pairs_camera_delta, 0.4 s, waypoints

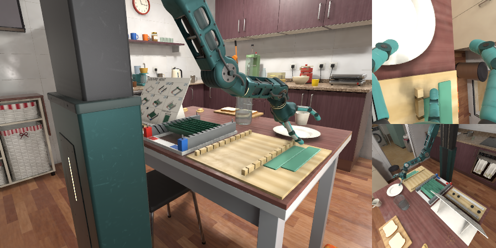R 481 21 864, 74 65 17, 23 0 -97, 123, tips 0 -70 152, 60 35 153, -61 35 153. Base. Camera 322, -2 -96 -26

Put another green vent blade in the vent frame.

position x=-116 y=+36 z=-99 rotation rx=+0.4 ry=+0.1 rz=-0.2 grip=-1 thumb thumb_x=+0 thumb_y=+1 thumb_z=+0 index index_x=+0 index_y=-1 index_z=+0 middle middle_x=-1 middle_y=+1 middle_z=-1 | base forward=+0 left=+0 turn_left=+0.0
